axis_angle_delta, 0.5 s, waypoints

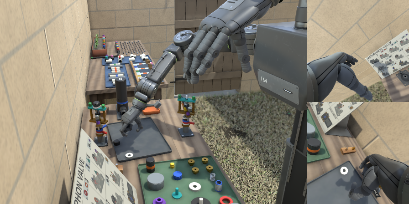R 564 -276 936, -1 0 -100, 95 32 -1, 28, tips 13 12 91, 13 67 91, 5 37 62, -8 34 56, -18 33 50. L 543 339 1389, 0 0 -100, -100 0 0, 81, tips 13 10 103, 18 -89 104, 3 -90 105, -11 -90 102, -24 -88 86. Base. Camera 757 708 1522, -26 -88 -40, -96 29 -3

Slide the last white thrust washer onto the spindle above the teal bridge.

right position: 2.6 0.6 -4.1; rotation: -0.15 -0.15 -0.98 3.9; gripper: 2.8; thumb: 0.0 -0.1 0.0; index: 0.0 -0.1 0.0; middle: 0.0 0.0 -0.1; ring: 0.0 0.0 0.0; little: 0.0 0.0 0.0
left position: 0.0 0.0 0.0
base: 0.0 0.0 0.0
